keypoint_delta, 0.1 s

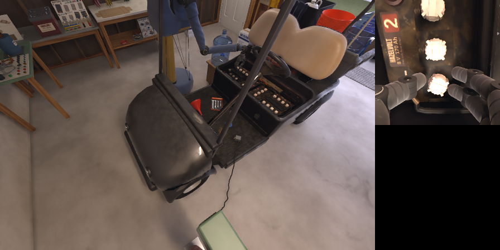R 709 1289 1922, 0 100 0, -91 0 -41, 37, tips 0 -30 176, 15 31 178, -15 28 178. Base. Camera 1822, 0 81 59, 100 0 0

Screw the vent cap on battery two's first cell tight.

R502500498491500507509501493t500500500i500498500m500500500 B500500500
